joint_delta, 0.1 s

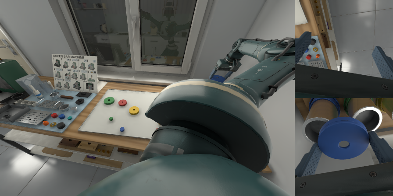R joints 67 129 -91 54 116 -69 -12, -41 -824 199, 11 -23 -97, 90 43 0, 84. L joints 121 13 -99 72 -60 97 -121, 480 31 352, 0 0 -100, 0 100 0, 110. Torso joints 319. Base. Head -60 40. Camera 72 -73 516, 38 -66 -64, -87 -50 0

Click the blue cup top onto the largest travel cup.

R527435465369501493503489 L500500500500500500500500 B500500500
